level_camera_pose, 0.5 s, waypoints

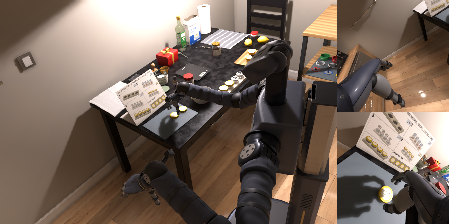R -130 1070 1380, 0 100 0, -63 0 78, 66, tips 15 6 124, 24 87 125, 6 87 125, -10 40 66, -21 39 60. L -217 847 621, 0 100 0, 85 0 -53, 96, tips 15 12 123, 21 -106 124, 4 -106 125, -13 -107 122, -28 -104 102. Base. Camera 1875, -9 61 78, 99 15 0
R468768595500600500437500578066t500500500i500500500m500500500r500500500l500500500 L446712405500600500585500447096t500500500i500500500m500500500r500500500l500500500 B500500500

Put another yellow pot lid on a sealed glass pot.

R468775595499600501437499578066l500499500
